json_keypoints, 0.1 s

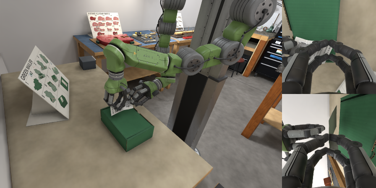R 458 -20 153, 96 0 -27, -27 0 -96, 0, tips 19 -4 145, 18 5 145, -18 -1 143, -18 -8 148. L 544 -20 158, 0 0 -100, 100 0 0, 0, tips 19 5 146, 18 -7 146, -18 -7 146, -18 6 146. Base. Camera 837 465 611, -56 -62 -56, -78 62 9
{"right": {"points": [342.3, -20.4, 186.2, 460.4, -20.0, 163.0, 455.0, -20.0, 143.7], "thumb": [19.2, -4.0, 144.9], "index": [18.4, 5.2, 144.7], "middle": [-18.4, -1.1, 143.0], "ring": [-18.4, -8.0, 148.3]}, "left": {"points": [543.5, -20.8, 278.2, 553.6, -20.4, 158.2, 533.6, -20.4, 158.2], "thumb": [18.7, 5.4, 145.9], "index": [18.4, -7.5, 146.1], "middle": [-18.4, -6.7, 145.9], "ring": [-18.4, 6.4, 145.8]}, "base": [0.0, 0.0, 0.000]}

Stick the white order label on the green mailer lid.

{"right": {"points": [343.2, -16.6, 186.1, 461.4, -16.3, 162.8, 455.9, -16.3, 143.6], "thumb": [19.0, 24.2, 125.7], "index": [16.4, -34.8, 111.7], "middle": [-18.4, -36.5, 112.8], "ring": [-18.4, 38.5, 109.7]}, "left": {"points": [543.5, -17.1, 278.4, 553.5, -16.7, 158.4, 533.5, -16.7, 158.4], "thumb": [18.7, 3.1, 144.3], "index": [18.4, -3.4, 144.4], "middle": [-18.4, -2.4, 144.3], "ring": [-18.4, 4.0, 144.7]}, "base": [0.0, -2.9, 0.002]}
